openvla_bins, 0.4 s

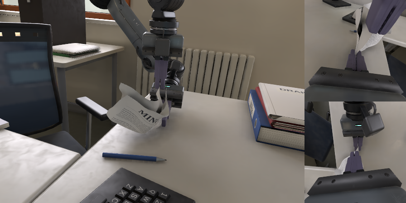R 20 -48 591, -5 93 37, 100 7 -3, 1. L 24 49 618, -21 70 -68, -98 -14 15, 6. Base. Camera 291, 7 -93 -36

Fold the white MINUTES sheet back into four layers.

128 128 128 128 128 128 0 128 128 128 128 128 128 18 128 128 128
